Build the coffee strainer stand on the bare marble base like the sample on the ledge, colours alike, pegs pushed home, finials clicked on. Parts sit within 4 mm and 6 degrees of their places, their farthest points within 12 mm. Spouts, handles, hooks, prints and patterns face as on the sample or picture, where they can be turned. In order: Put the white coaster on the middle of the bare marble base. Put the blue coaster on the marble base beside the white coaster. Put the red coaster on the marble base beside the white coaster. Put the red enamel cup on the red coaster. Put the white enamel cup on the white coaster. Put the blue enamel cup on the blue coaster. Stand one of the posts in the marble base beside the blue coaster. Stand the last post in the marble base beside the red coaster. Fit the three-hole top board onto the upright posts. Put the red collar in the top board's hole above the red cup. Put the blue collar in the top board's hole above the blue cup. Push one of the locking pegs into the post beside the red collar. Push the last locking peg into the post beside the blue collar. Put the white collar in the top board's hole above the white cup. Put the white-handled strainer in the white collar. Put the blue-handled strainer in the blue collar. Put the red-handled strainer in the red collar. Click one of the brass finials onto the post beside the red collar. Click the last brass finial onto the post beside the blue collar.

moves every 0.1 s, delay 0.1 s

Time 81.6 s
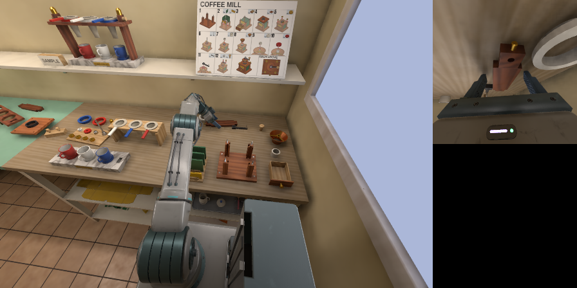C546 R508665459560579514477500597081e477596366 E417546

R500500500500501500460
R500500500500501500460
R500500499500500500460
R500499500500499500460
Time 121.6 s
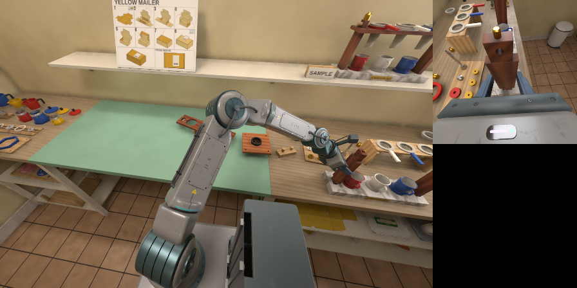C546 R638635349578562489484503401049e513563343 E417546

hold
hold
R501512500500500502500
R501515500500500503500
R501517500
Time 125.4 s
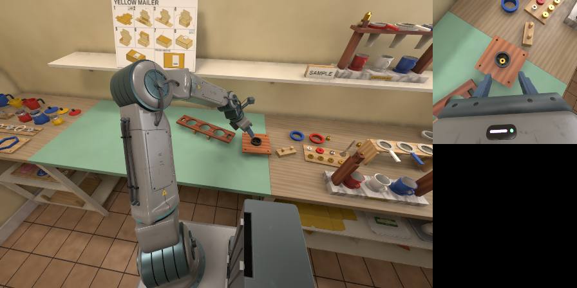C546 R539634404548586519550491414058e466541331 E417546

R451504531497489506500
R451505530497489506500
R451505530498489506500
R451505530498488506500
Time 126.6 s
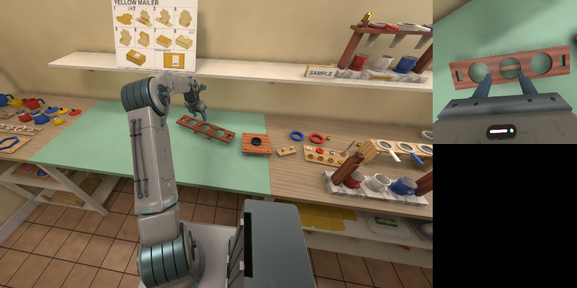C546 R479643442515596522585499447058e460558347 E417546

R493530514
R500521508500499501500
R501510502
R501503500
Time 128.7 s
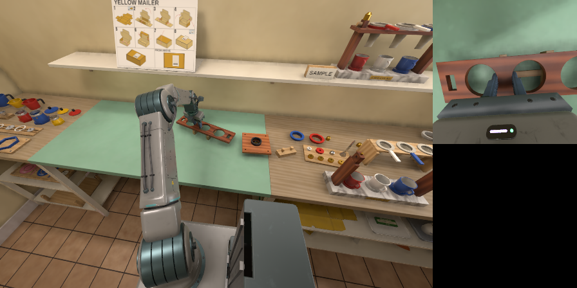C546 R476660446513596523587500450028e461567353 E417546

R501480499
R505467494
R509459487500499500500
R517460476500497500500
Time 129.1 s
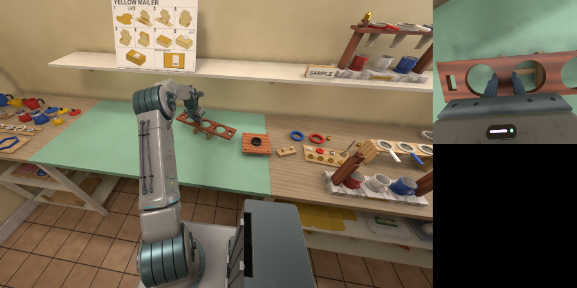C546 R478651445512596523587501450028e462563351 E417546

R525468466499495499500
R530475461499495499500
R531478460500495500500
R531479459500495500500
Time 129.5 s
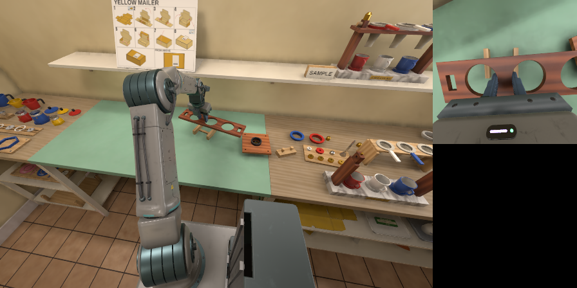C546 R490637428511596525591501458028e469544335 E417546

R531480458499495500500
R531480459499495500500
R531480459499495500500
R531479459500494499500
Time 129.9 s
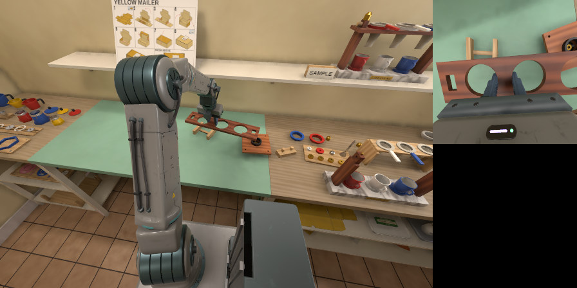C546 R501629413509596525593501464028e474535324 E417546

R530479459500494499500
R530480459500495500500
R531480459499495500500
R531480459499495500500
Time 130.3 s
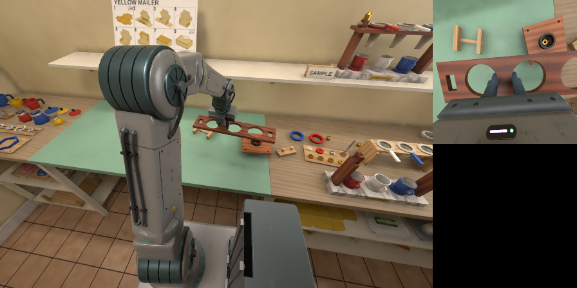C546 R514621396507596527596501472028e480527308 E417546

R531479459500495500500
R531480459500495499500
R531480459499495499500
R529481462499495500500
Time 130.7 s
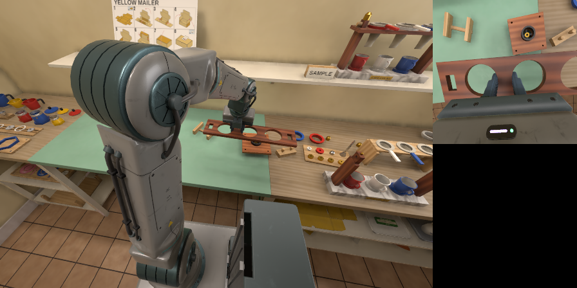C546 R528612378505596527598500480028e482523294 E417546

R526482465500496500500
R519487474500497500500
R513491482500498499500
R507496492
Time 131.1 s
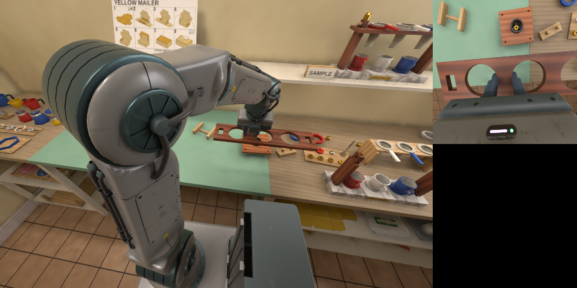C546 R538605364504596527599500486028e483521284 E417546

hold
hold
hold
hold
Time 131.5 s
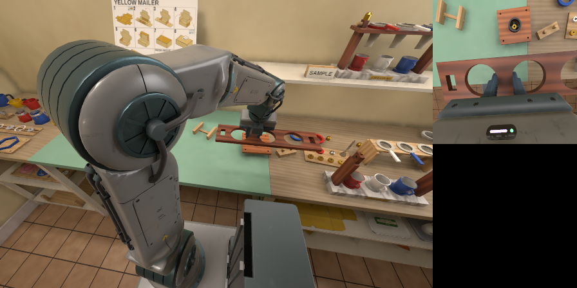C546 R539605363504596527599500486028e483521284 E417546

hold
B496500500
R500499500 B488500500
B479500500
B471500499
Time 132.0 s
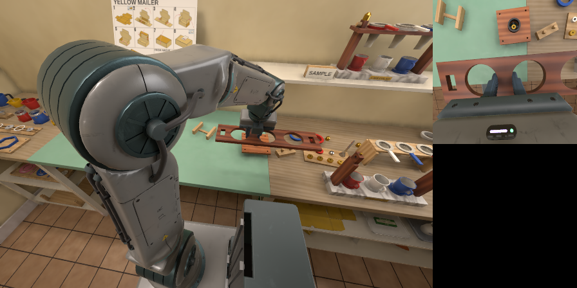C546 R539605363504596527599500486028e483521284 E417546

B463500499
B456500498
B449500498
B443500497
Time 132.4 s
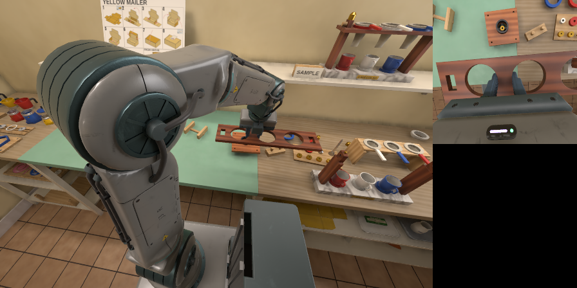C546 R539605364504596527599500486028e483521284 E417546

B438500497
B434500497
B431500498
B429500498
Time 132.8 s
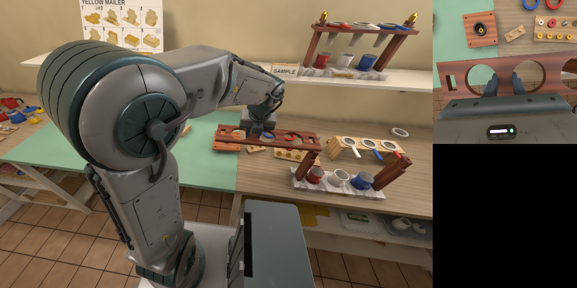C546 R539605364504596527599500486028e486521283 E417546

B428500497
B428500497
B430500497
B432500498
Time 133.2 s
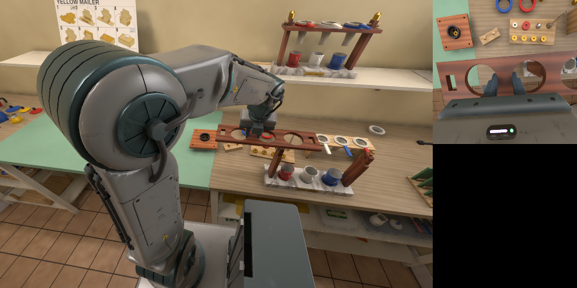C546 R539605364504596527599500486028e482521284 E417546

B435500498
B438500498
B443500498
B450500498
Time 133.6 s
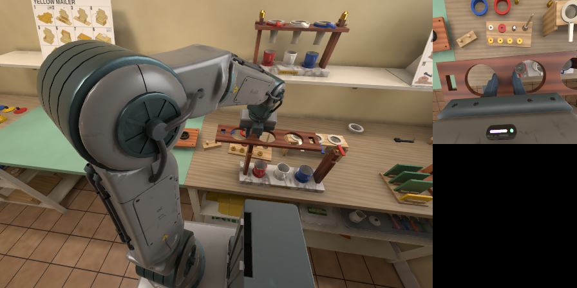C546 R538605364504596527599500486028e485521283 E417546

B457500498
B464500499
B471500499
B480500499
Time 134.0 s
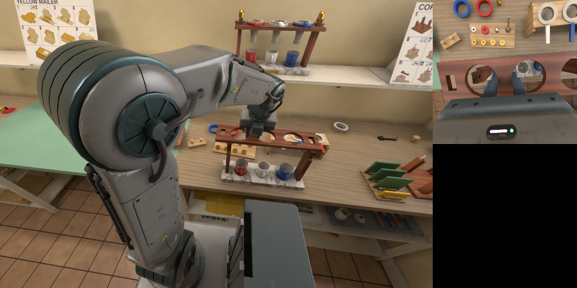C546 R538605364504596527599500486028e482521284 E417546

B489500500
hold
hold
hold
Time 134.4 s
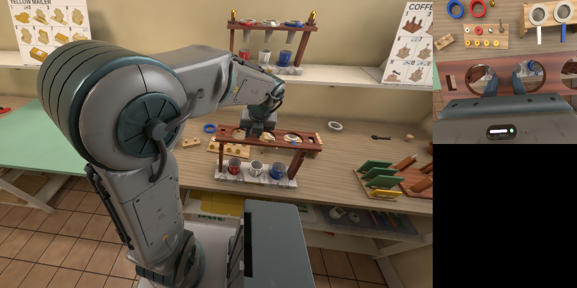C546 R538605364504596527599500486028e482521284 E417546

hold
hold
R499491499 B500500500
R499486497
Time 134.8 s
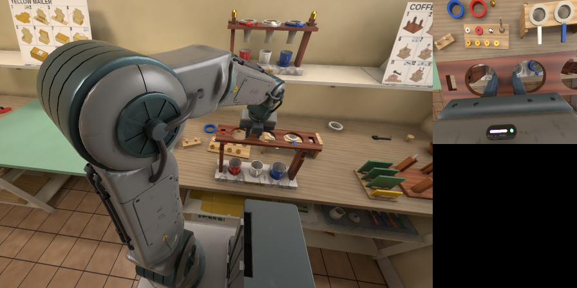C546 R538605364504596527599500486028e482521284 E417546

R499498496
R499515497
R499522499
R500518500
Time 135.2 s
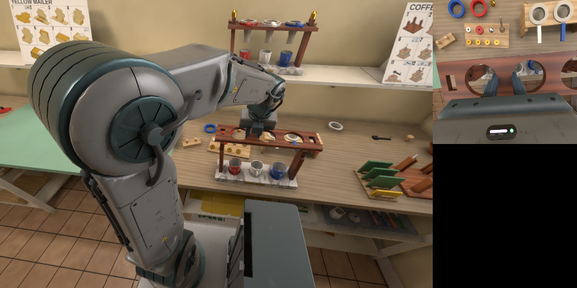C546 R538605362504596527599500486028e482521283 E417546

R500509499
hold
hold
hold
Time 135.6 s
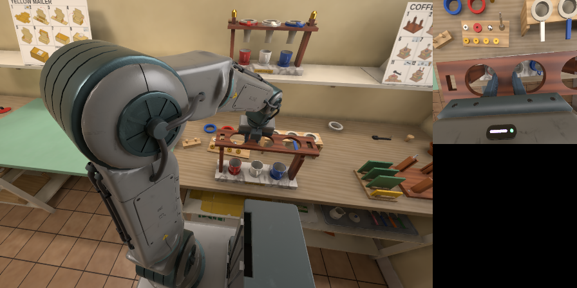C546 R538610362504596527599500486028e483521284 E417546

R500500500
hold
R501501500
hold
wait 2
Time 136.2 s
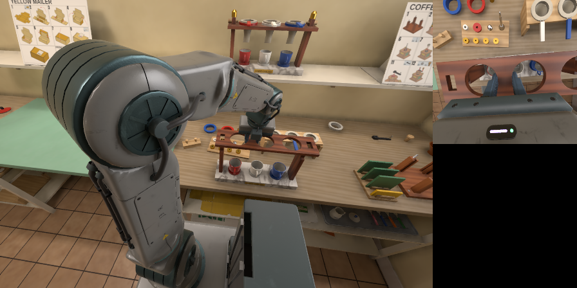C546 R538610362504596527599500486028e483521285 E417546

R496501502500499501500
R492504503500499502500
R494505503
R498505501
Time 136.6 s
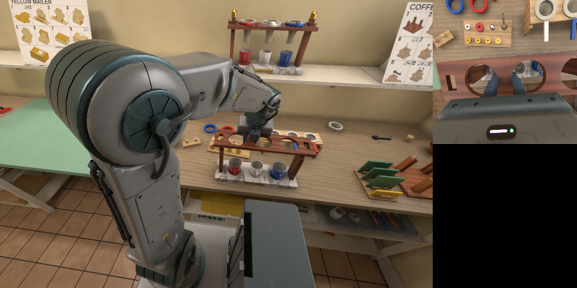C546 R536612363502596527599502487028e483521285 E417546

R500504500
R501504499
R502504499
R505504499
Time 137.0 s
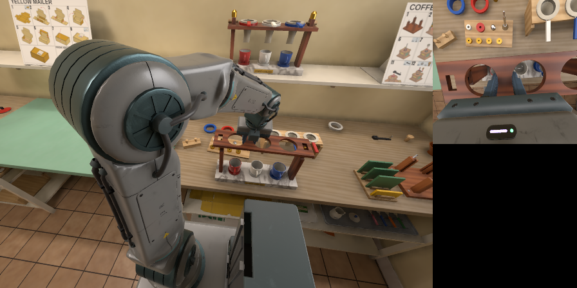C546 R536612363501596528599503487028e483521286 E417546

R506505499
R506505499
R503506500
R501507500499499498500
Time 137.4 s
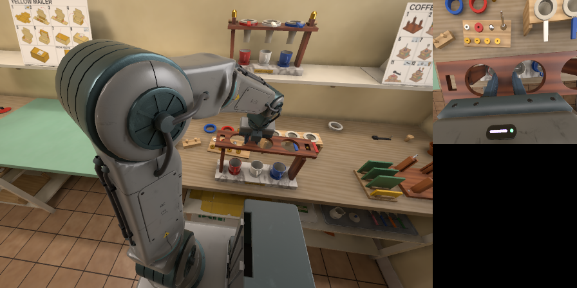C546 R538612363501596528599503487028e484521287 E417546

R500509500
R500510500499500498500
R500510500499500498500
hold
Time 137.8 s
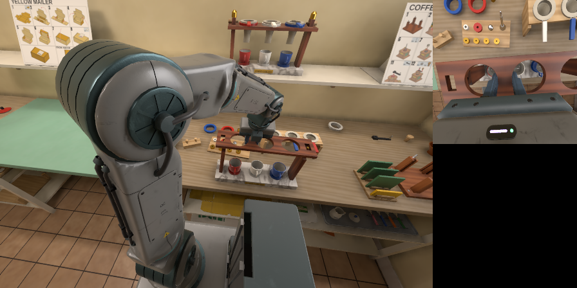C546 R539613363502596528599501487028e484521287 E417546

hold
R500506500
R500503500
R501500500
R501498500
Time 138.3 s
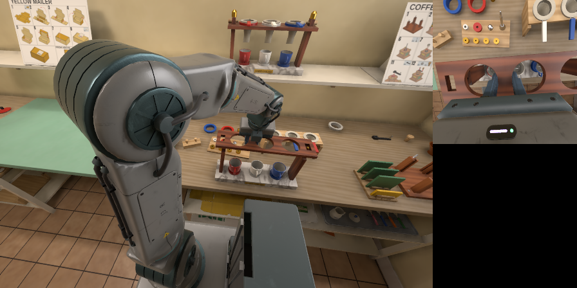C546 R539612363502596528599501487028e484521286 E417546

R501499500
R500501500
R500503500
R500504500
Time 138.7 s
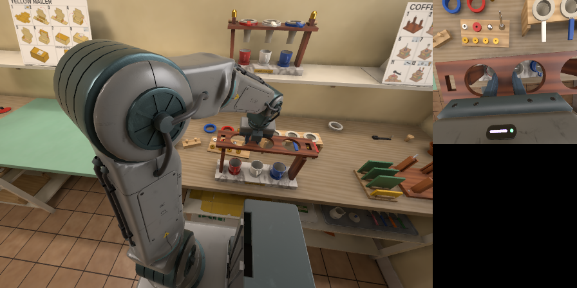C546 R539612363503596527599501487028e484521287 E417546

R499504500
R497504500
R497506500
R498507500499500497500
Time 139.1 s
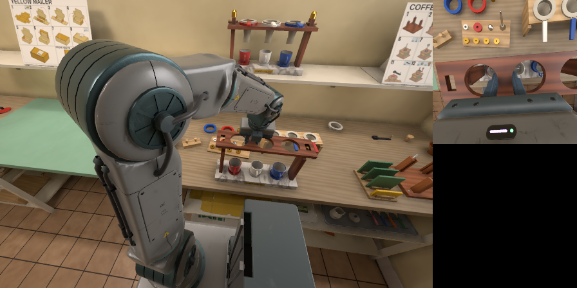C546 R538613363502596528599502487028e483521287 E417546

R500508500
R500509500
hold
R500510500
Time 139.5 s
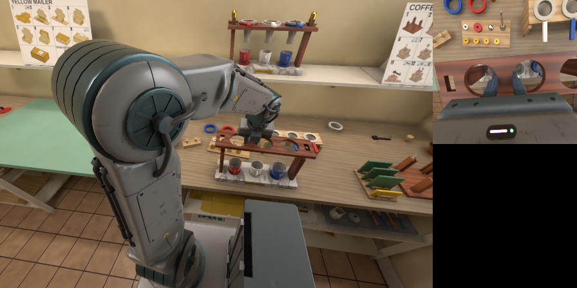C546 R538613363503596529599501487028e483521287 E417546

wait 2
R502507500
R504504499
R505504498499499498500
R506504498
R505505498
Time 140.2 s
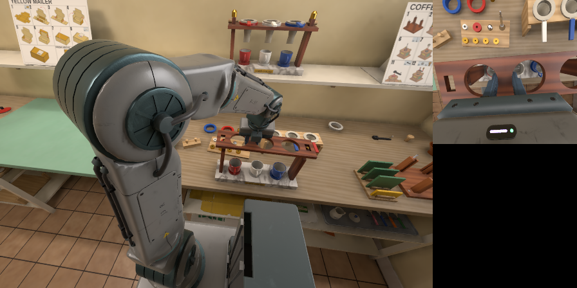C546 R539613363503596528599501487028e484521287 E417546

R503507499498500497500
R501509499498500496500
R501510499
hold
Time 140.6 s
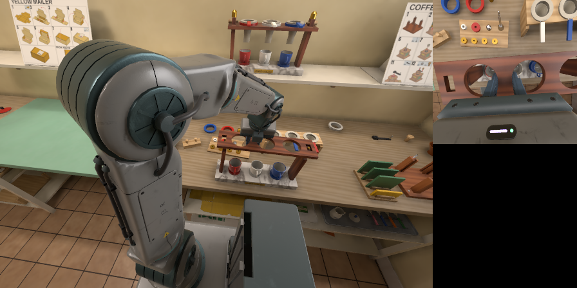C546 R540613363504596528599499487029e484521287 E417546

hold
R499508500
R498507500
R497505501
R497504501
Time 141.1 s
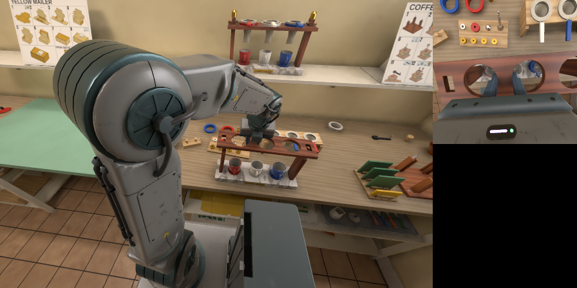C546 R539613363505596528599498487029e483521287 E417546

R496504501499500498500
R496504501
R497506501499500497500
R499507501
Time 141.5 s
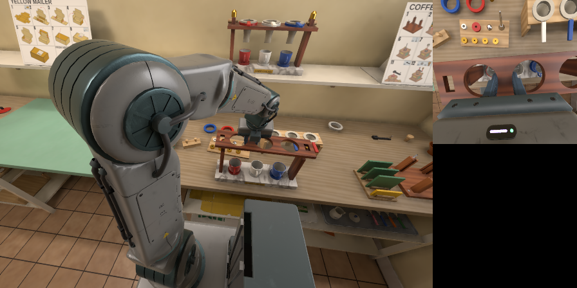C546 R538613363505596528599498487029e483521286 E417546

R500509500499500496500
R500510500
R500510500
hold
